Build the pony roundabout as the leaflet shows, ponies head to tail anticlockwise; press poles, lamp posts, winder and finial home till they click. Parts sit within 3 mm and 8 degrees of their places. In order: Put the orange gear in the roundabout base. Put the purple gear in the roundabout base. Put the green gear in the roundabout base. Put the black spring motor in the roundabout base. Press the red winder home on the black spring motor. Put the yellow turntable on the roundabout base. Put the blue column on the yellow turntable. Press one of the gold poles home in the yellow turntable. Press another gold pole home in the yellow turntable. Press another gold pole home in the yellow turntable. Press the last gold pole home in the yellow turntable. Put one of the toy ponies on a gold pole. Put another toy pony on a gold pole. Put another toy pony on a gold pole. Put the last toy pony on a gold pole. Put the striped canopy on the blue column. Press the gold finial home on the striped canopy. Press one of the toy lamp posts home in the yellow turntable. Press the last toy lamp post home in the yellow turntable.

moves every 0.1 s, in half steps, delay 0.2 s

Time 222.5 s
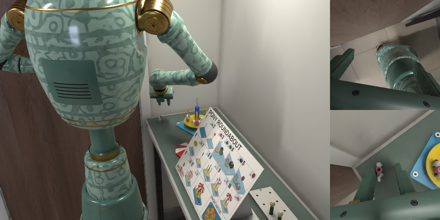C528 R484692629508585553599501484036e529621552 L387677603506598521595500470110e313610581

R481532495494508500500
R492514497
R497502499
hold
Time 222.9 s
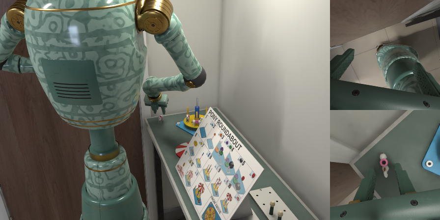C528 R478704628511588546597500475036e518626555 L387677603506598521595500470110e313610581

hold
R502506504
R504516509501500502495
R504528516501498502500
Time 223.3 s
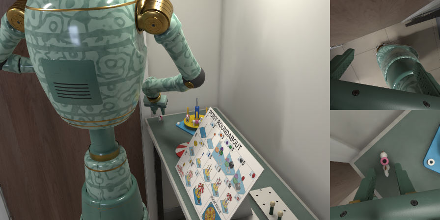C528 R478704628511588546597500475036e518626555 L387677603506598521595500470110e313610581

R504538520500498500495
R504538520
R502530516
R502518510
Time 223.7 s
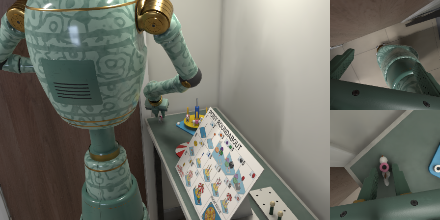C528 R479712632511588546597501476027e513627559 L387677603506598521595500470110e313610581

R502510504
hold
R500500500
R502498499500500500482
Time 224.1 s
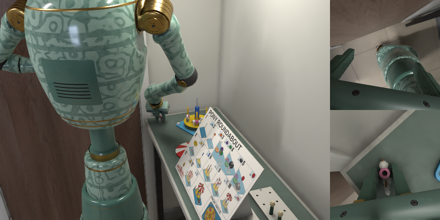C528 R479715634511588546597501476027e511627561 L387677603506598521595500470110e313610581

hold
R500500500
hold
hold
